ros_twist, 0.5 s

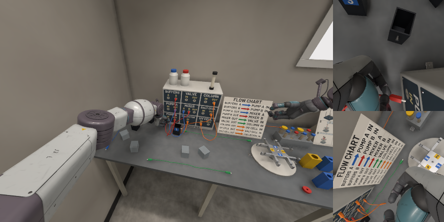R 669 -615 1142, 39 88 -27, 20 -36 -91, 7, tips 24 39 133, 26 78 136, 8 55 93. L 938 -70 854, 29 -75 -60, -4 -63 77, 0, tips 20 -51 132, 28 -63 136, 9 -55 79. Base. Camera 151 -6 1536, 82 -6 -58, -7 -100 0

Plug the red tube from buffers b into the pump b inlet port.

right_twist: {linear: {x: 0.000, y: 0.000, z: 0.000}, angular: {x: 0.00, y: 0.00, z: 0.00}}
right_gripper: {position: 0.007}
right_thumb: {thumb_x: 0.000, thumb_y: 0.000, thumb_z: 0.000}
right_index: {index_x: 0.000, index_y: 0.000, index_z: 0.000}
right_middle: {middle_x: 0.000, middle_y: 0.000, middle_z: 0.000}
left_twist: {linear: {x: -0.002, y: 0.001, z: 0.000}, angular: {x: 0.00, y: 0.00, z: 0.00}}
left_gripper: {position: 0.000}
left_thumb: {thumb_x: -0.004, thumb_y: 0.021, thumb_z: 0.016}
left_index: {index_x: -0.007, index_y: -0.020, index_z: 0.019}
left_middle: {middle_x: 0.000, middle_y: -0.002, middle_z: -0.004}
cmd_vel: {linear: {x: 0.000, y: 0.000}, angular: {z: 0.000}}
